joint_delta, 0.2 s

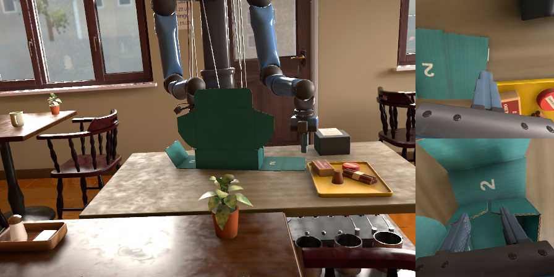R joints -24 3 97 -2 -97 -55, 435 -68 84, 7 -1 -100, -98 20 -7, 52. L joints 16 13 80 0 -92 -34, 498 332 56, 1 0 -100, 32 95 0, 0. Torso joints 743. Base. Camera 1863 86 484, -96 -8 -26, -6 100 -7

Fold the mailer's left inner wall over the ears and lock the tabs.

R497495482493530504499 L515526432496538549501 T499
